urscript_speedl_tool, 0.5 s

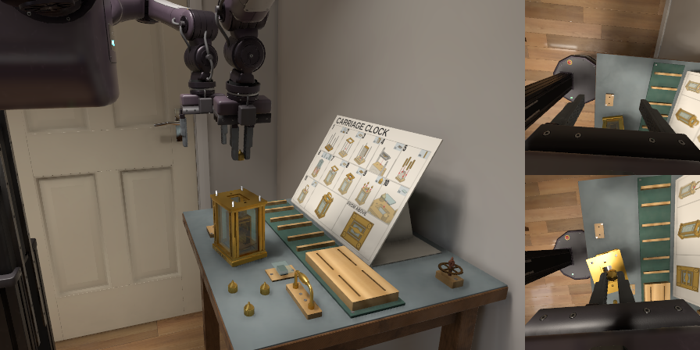R -47 181 783, -6 99 16, 94 1 33, 15. L -153 189 971, 0 100 0, 95 0 33, 91. Base. Camera 411, 0 28 96, 100 0 0

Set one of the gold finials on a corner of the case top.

speedl(in_tool([0.024, 0.018, 0.103, 0.00, 0.00, 0.00]), a=5) # right
rq_move(254) # right
speedl(in_tool([-0.001, 0.000, 0.000, 0.00, 0.00, 0.00]), a=5) # left
rq_move(43) # left
set_base([0.000, 0.000, 0.000])
